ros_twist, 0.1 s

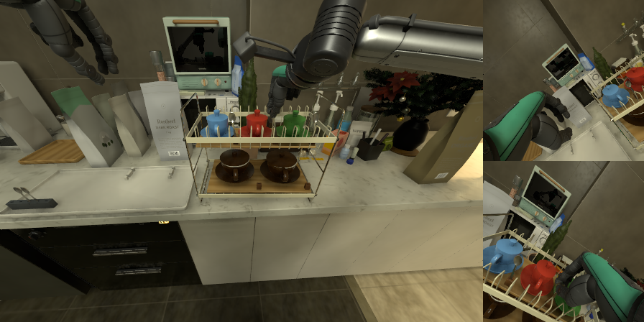R 543 -81 337, 37 6 -93, 93 -2 37, 0, tips 15 38 124, 23 50 126, 6 51 125, -10 43 55, -22 42 50. L 440 231 438, 37 1 -93, -93 0 -37, 17, tips 15 -31 124, 24 -63 125, 6 -63 125, -10 -40 66, -22 -39 60. Base. Head 0 30. Camera 137 0 472, 81 0 -58, 0 -100 0

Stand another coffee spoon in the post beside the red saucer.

right_twist: {linear: {x: 0.005, y: -0.004, z: -0.003}, angular: {x: 0.00, y: 0.00, z: 0.00}}
right_gripper: {position: 0.000}
right_thumb: {thumb_x: 0.000, thumb_y: 0.000, thumb_z: 0.000}
right_index: {index_x: 0.000, index_y: 0.000, index_z: 0.000}
right_middle: {middle_x: 0.000, middle_y: 0.000, middle_z: 0.000}
right_ring: {ring_x: 0.000, ring_y: 0.000, ring_z: 0.000}
right_little: {little_x: 0.000, little_y: 0.000, little_z: 0.000}
left_twist: {linear: {x: 0.000, y: 0.000, z: 0.000}, angular: {x: 0.00, y: 0.00, z: 0.00}}
left_gripper: {position: 0.017}
left_thumb: {thumb_x: 0.000, thumb_y: 0.000, thumb_z: 0.000}
left_index: {index_x: 0.000, index_y: 0.000, index_z: 0.000}
left_middle: {middle_x: 0.000, middle_y: 0.000, middle_z: 0.000}
left_ring: {ring_x: 0.000, ring_y: 0.000, ring_z: 0.000}
left_little: {little_x: 0.000, little_y: 0.000, little_z: 0.000}
cmd_vel: {linear: {x: 0.000, y: 0.000}, angular: {z: 0.00}}
head: {pan: 0.00, tilt: 0.00}
